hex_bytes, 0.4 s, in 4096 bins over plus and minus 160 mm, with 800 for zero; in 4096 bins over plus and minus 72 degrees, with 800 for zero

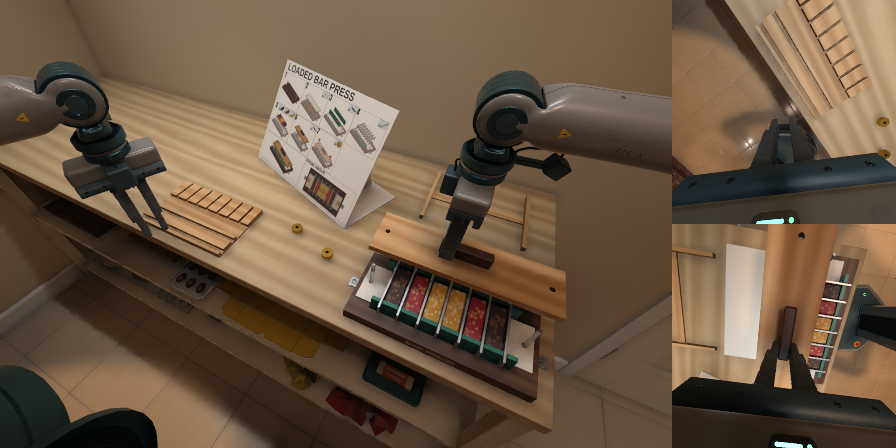R 204 424 356, 0 100 1, -45 1 -89, 20. L -360 435 419, 0 100 0, 80 0 60, 20. Base. Camera 560, 0 72 70, 100 0 0

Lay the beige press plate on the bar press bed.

7EC9DE874800800800FFF800800800800800800D87800800800
